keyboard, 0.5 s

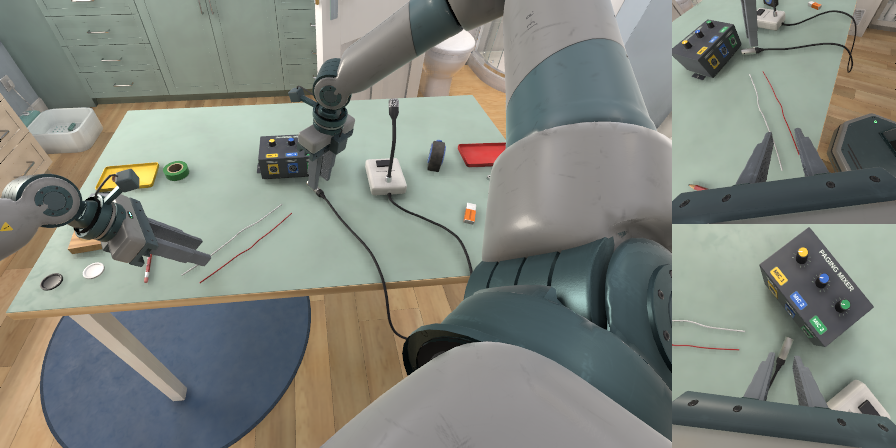R -40 547 643, -15 98 13, 66 0 75, 33. L -271 535 413, 49 82 30, 56 -4 -83, 40. Camera 1398, 0 74 67, 100 0 0

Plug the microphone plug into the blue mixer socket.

R> a5 f29 w2 e11 x3 L> d17 r36 w12 k8 q4 l14
